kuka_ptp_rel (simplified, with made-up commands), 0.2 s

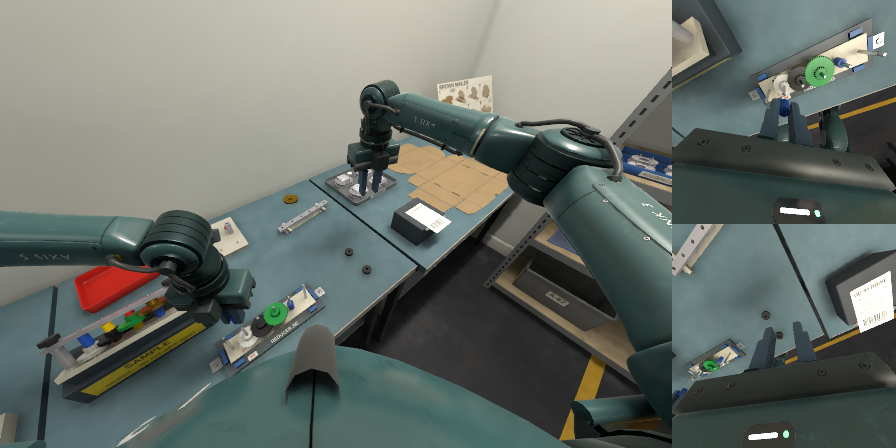R joints 90 19 -86 62 -92 94 -155, 584 -125 201, 0 0 -100, 30 -96 0, 26. L joints 97 52 -109 136 -97 78 -98, 303 172 128, 0 0 -100, -4 -100 0, 14. Torso joints 431. Base. Camera 111 -6 542, 71 -5 -70, -7 -100 0

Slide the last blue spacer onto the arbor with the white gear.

L: PTP_REL {A1 -2.57, A2 -0.52, A3 -1.53, A4 -0.79, A5 -3.58, A6 -1.46, A7 0.55}
L: GRIP(0.1)
